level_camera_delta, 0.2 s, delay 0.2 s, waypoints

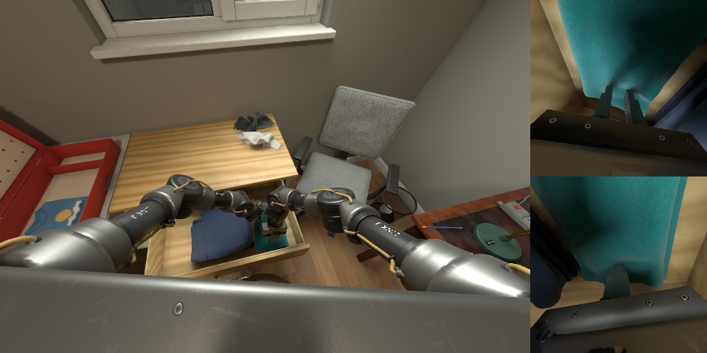R 29 870 246, -10 95 -28, 97 16 19, 0. L -12 866 404, 20 88 43, -96 27 -10, 22. Base. Head 3 54. Camera 893, 0 81 58, 100 0 0

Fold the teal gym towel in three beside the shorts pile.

R501494502502495501510 L499499502500500499499 B500500500 E499500
